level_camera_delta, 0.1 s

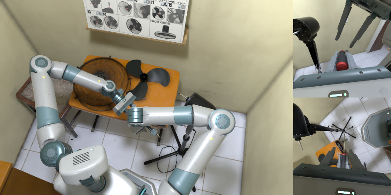R -21 1267 459, 20 96 20, -78 28 -57, 56. L -50 1307 491, 72 33 -61, -55 -25 -79, 30. Base. Camera 2259, -3 90 44, 100 3 0

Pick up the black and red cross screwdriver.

R543471515506557509520 L501501502498500501471 B500500500
